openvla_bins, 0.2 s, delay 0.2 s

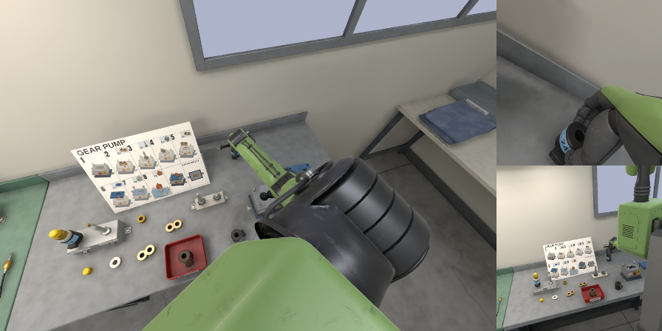R -66 -79 920, 0 54 84, -14 -84 53, 39, tips 15 19 124, 23 73 125, 6 74 126, -10 40 66. Head -43 58. Camera 1658, 0 -54 -84

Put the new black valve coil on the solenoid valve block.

128 124 122 128 129 129 56 128 129 128 128 126 128 128 127 127 128 128 126 128 128
